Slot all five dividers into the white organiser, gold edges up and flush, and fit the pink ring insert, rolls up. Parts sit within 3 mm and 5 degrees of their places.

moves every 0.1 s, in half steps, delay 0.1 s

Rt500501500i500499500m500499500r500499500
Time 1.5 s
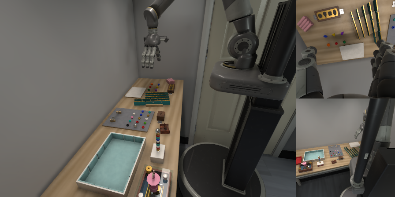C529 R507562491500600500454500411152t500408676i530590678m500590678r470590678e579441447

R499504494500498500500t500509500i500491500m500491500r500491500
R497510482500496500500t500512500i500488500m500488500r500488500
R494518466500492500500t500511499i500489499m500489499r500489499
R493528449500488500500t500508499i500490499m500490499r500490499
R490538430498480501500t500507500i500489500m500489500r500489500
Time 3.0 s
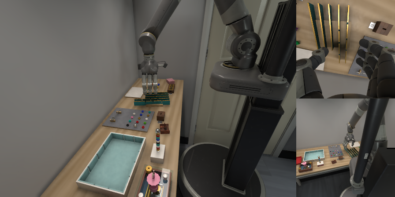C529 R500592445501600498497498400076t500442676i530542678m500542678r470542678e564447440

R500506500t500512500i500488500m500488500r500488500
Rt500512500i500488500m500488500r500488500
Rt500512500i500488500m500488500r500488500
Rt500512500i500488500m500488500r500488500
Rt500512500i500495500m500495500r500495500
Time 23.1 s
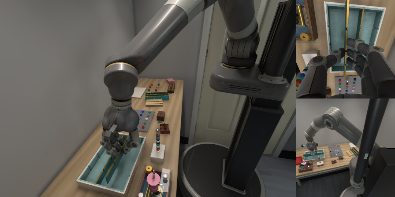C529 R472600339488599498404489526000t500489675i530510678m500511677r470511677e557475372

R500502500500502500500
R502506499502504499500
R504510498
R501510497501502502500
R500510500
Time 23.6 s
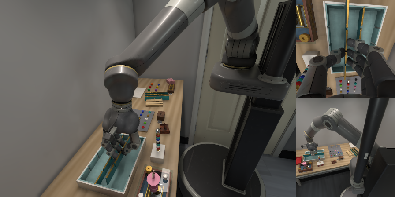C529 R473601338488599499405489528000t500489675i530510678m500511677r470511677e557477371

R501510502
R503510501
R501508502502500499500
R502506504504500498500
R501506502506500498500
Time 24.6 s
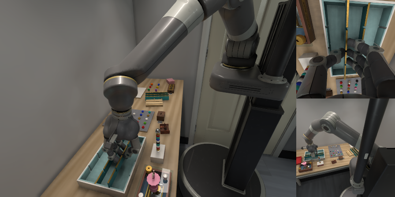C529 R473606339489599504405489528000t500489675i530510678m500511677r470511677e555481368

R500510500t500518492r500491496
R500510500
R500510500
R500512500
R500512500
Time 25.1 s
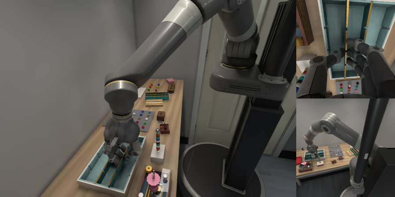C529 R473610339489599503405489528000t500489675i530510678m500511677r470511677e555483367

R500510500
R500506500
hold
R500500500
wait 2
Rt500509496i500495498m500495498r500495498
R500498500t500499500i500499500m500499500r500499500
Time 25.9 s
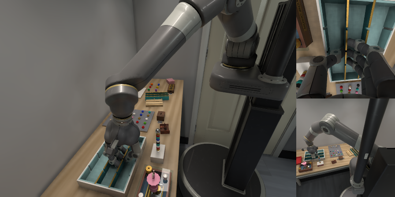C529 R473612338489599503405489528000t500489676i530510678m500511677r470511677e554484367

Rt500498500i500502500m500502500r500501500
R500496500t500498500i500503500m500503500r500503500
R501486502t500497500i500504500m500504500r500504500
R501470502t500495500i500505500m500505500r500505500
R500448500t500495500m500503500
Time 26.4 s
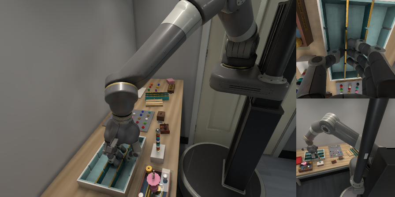C529 R473609339489599503405488528006t500485676i530513678m500514678r470515678e554483367

R501428502r500501500
R504406509502506499500
R507390521502514499500
R514388542500522500500
R520396563500526500500
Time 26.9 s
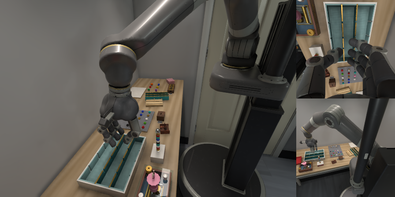C529 R474585342489599504407488534012t500481676i530517678m500516678r470517678e561472372

R526418587502528499500r500500501e546438537
R531442604502530499500e543444540
R536468615501534497500e536450543
R537486623501536497500e529458542
R538498625502538499500e526466541
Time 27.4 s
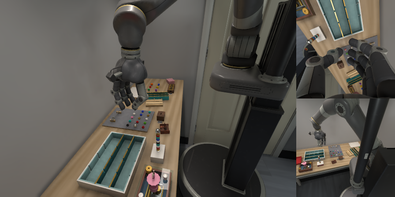C529 R482568368490599507421488560012t500481676i530517678m500516678r470517678e573454383

R537502623502538499500e523470538
R538500625502540499500e520474537
R538500625502540499500
R539502622502540499500
R539500622502538499500
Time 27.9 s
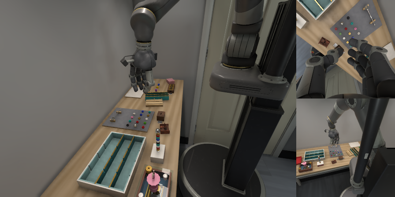C529 R493568402493599510448488585012t500481676i530517678m500516678r470517678e580446395

R537500623502538499500
R537502623502538499500
R537508621501534497500
R536516620502532499500e486500519
R533538614502530499500
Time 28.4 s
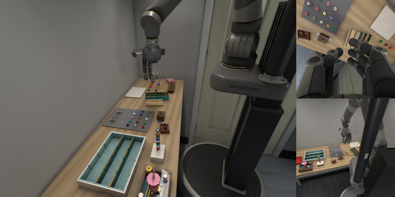C529 R504569436498599511480489597012t500481676i530517678m500516678r470517678e582441406

R532562600502526499500
R522584578502522499500
R513596551503518501500
R509590527503510501500
R505574511
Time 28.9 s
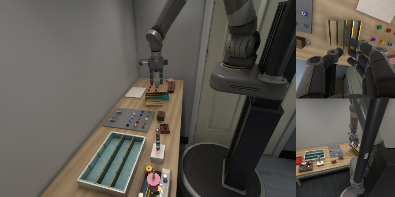C529 R511590458501599512502488599012t500481676i530517678m500516678r470517678e566448408

R502554504
R500534500
R499516498
R501504497
hold
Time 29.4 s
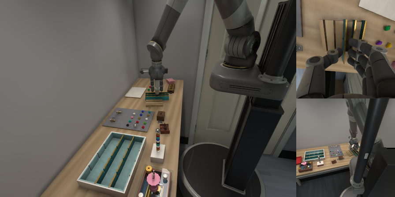C529 R511601458501599513502487599012t500481676i530517678m500516678r470517678e556454409

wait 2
Ri500489496r500488496
hold
Ri500489495r500489495
Ri500489495r500489495
Ri500489495r500489495
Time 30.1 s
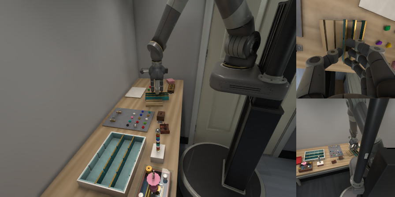C529 R511601458500599513502487599012t500481676i530507674m500516678r470506675e556454409

Ri500489494r500489494
Ri500490494r500491494
Ri500492494r500494495
Ri500494495r500495496
Ri500496496r500496496
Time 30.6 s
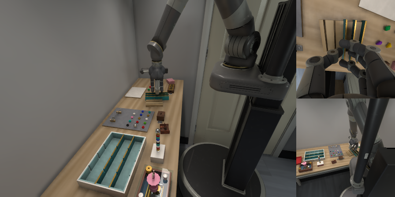C529 R511601458500599513502487599012t500481676i530492666m500516678r470492666e556454409

Ri500497496r500497496
Ri500498497
R500502500i500498497r500498497
R501516502498502501500i500498496r500498496
R501530502
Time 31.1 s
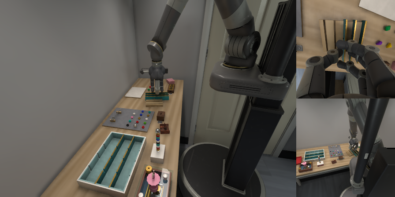C529 R511601458500599513502487599012t500481676i530487660m500516678r470487661e556454409

R500538500i500498496r500498496
R499538498i500498496r500498496
R500530496r500498496
R500520496i500498496r500498496
Ri500499496r500498496
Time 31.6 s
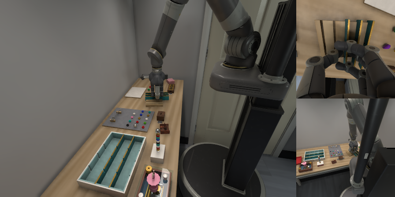C529 R511611458500599512503488599012t500481676i530484654m500516678r470484654e549459412

R499502498i500499496r500499496
R500500500i500499496r500499496
Ri500499497m500501501r500499497
Rr500499497
hold
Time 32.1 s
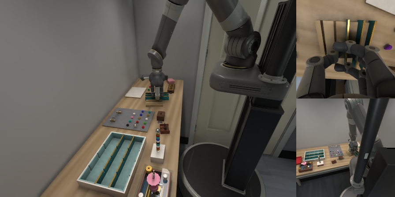C529 R511611458500599512503488599012t500481676i530482648m500516678r470482649e548459412

Rt500508499m500498500
Rm500489496
hold
Rm500491496
Rt500505499
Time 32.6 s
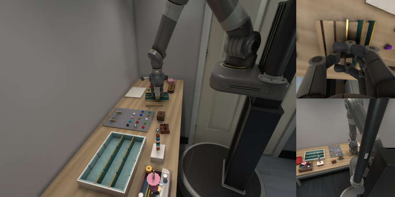C529 R511611458500599512503488599001t500487675i530482648m500511676r470482647e548459412

Rt500507498
Rt500509497
Rt500510497
Rt500510496
Rt500510496
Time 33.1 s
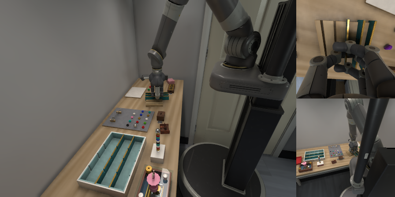C529 R511611458500599512503488599000t500490675i530482648m500512677r470482647e548459412

hold
hold
R500486500
R500468500
R502446499
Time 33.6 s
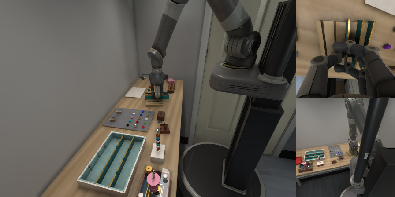C529 R511609458500599512503488599000t500491675i530482648m500514677r470482647e549459412

R499432494
R486432462499502498500
R472440425
R461460399501504497500
R458478385501504497500e518518425
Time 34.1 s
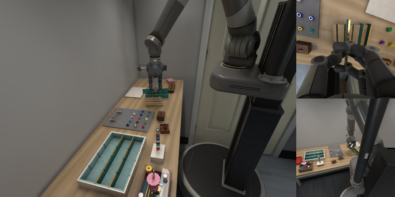C529 R507592447500599512504488599000t500491675i530482648m500514677r470482647e562451405

R455492380501506497500e509528424
R455498378501506497500
R455500380501506497500
R456500382501508497500
R455500380499508498500
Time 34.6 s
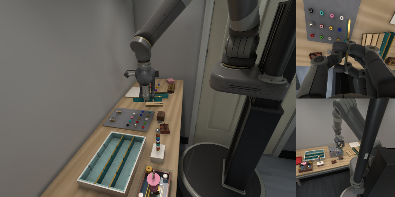C529 R494590414504599513509487599000t500491675i530482648m500514677r470482647e565458386

R455502380499506498500
R456500382499506498500
R456500382499508498500
R456500382499508498500
R456500382499508498500
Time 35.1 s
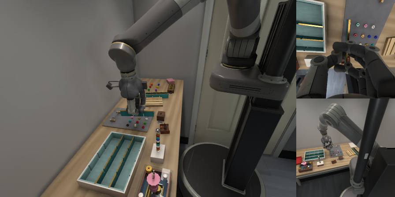C529 R482591380507599513516486598000t500491675i530482648m500514677r470482647e563470372

R456500382499506498500
R456502382497506499500
R457502390497506499500
R460502397499506498500
R466504410
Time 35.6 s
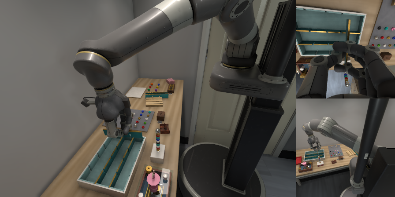C529 R470591348510599513522485596000t500491675i530482648m500514677r470482647e554488364

R470506426498502501500
R473506436
R475510446498502501500
R482516458
R485520470
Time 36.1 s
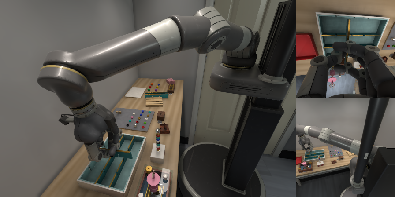C529 R463593329511598514524484596000t500491675i530482648m500514677r470482647e543510364

R488518472
R492522482
R495526493
R499518498
R500506500
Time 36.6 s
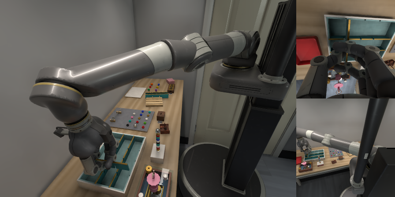C529 R461599324511599513524484596000t500491675i530482648m500514677r470482647e536526370

R500500500498500501500
hold
hold
hold
hold
R498502501498500501500
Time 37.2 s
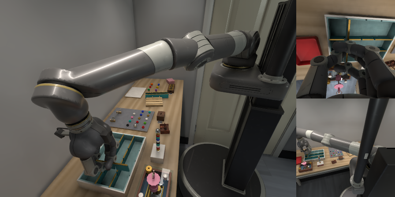C529 R461600324511599512524485596000t500491675i530482648m500514677r470482647e536525369

R501508502496500502500
R503510501496502502500
R502508499
R500510500
R500510500
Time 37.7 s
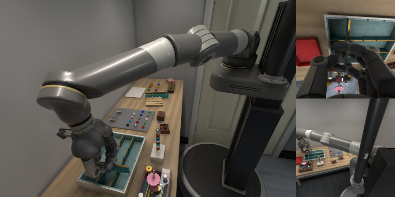C529 R461602324510599510525488596000t500491675i530482648m500514677r470482647e539521367

R498508501
R496506502500500504500
R496506502501500506500
R502504499502500510500
R503504501503500512500
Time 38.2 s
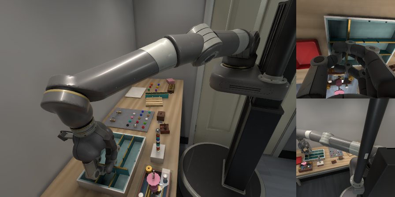C529 R460604324507599511526488596000t500491675i530482648m500514677r470482647e540520365

R504502500505500511500
R502504499
R500508500500500500500
R499512503498500496500
R499512503498500496500
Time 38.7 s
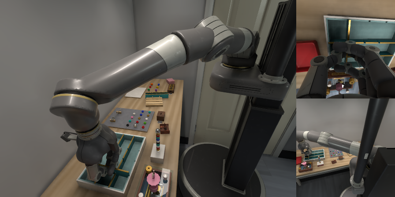C529 R461606324502599512526488596000t500491675i530482648m500514677r470482647e545515361

R498512501
R500510500
R502510499
R500512500
R500512500
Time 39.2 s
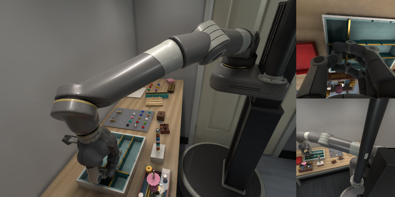C529 R461609324503599512526488596000t500491675i530482648m500514677r470482647e543518362

R500510500
R502508499
R500506500
hold
hold
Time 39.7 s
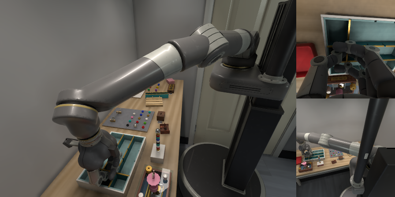C529 R461612324503599512526488596000t500492675i530482648m500514677r470482647e543520362

Rt500493500m500502500
Rt500491500m500504500
Rt500492498m500505500
Rt500493500m500504500
Rt500497501m500500501
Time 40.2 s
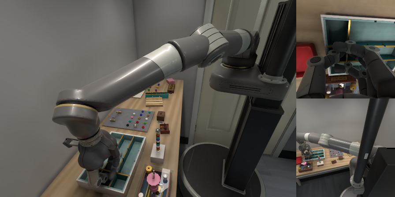C529 R461612324503599512526488596010t500484674i530482648m500518677r470482647e543520362

hold
Rm500498501
Rt500500501
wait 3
R501486502
R501470502
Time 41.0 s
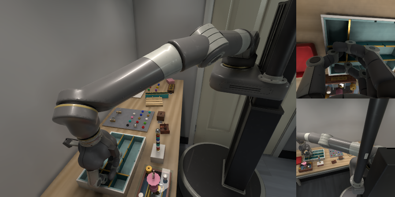C529 R461612324503599512526488596012t500482676i530482648m500517678r470482647e543520362

R501450502
R503436507t500499500
R509434531500498500500e528434490
R519442555
R527456573500498500500
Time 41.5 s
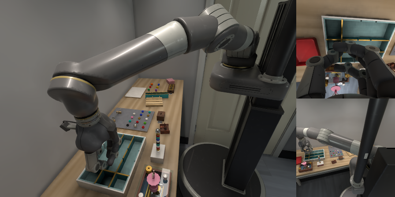C529 R462597329503599511525488596012t500481676i530482648m500517678r470482647e547509361

R531470589502496499500
R534482601502496499500
R538490610502494499500
R541496615502494499500
R541498615502494499500
